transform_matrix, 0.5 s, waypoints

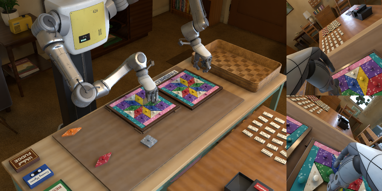R 528 73 42, 3 1 -100, 97 -24 3, 10, tips 17 33 122, 18 70 124, 7 47 75, -11 44 67. L 617 369 142, 0 -1 -100, -100 -9 0, 11, tips 17 -32 122, 18 -70 124, 7 -47 80, -11 -44 71. Base. Camera 1460 -905 1092, -57 56 -60, 70 71 0
right matrix: 0.244 0.969 0.034 0.528 0.970 -0.245 0.005 0.073 0.013 0.032 -0.999 0.042; gripper: 0.010; thumb: 0.017 0.033 0.122; index: 0.018 0.070 0.124; middle: 0.007 0.047 0.075; ring: -0.011 0.044 0.067
left matrix: 0.085 -0.996 0.002 0.617 -0.996 -0.085 -0.005 0.369 0.006 -0.001 -1.000 0.142; gripper: 0.011; thumb: 0.017 -0.032 0.122; index: 0.018 -0.070 0.124; middle: 0.007 -0.047 0.080; ring: -0.011 -0.044 0.071
base: 0.000 0.000 0.000

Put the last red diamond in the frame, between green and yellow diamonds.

right matrix: 0.252 0.968 0.022 0.581 0.968 -0.252 0.000 -0.115 0.006 0.021 -1.000 0.055; thumb: 0.016 0.032 0.122; middle: 0.007 0.047 0.079; ring: -0.011 0.043 0.070
left matrix: 0.085 -0.996 0.001 0.617 -0.996 -0.085 -0.004 0.369 0.004 -0.001 -1.000 0.142; ring: -0.011 -0.044 0.070
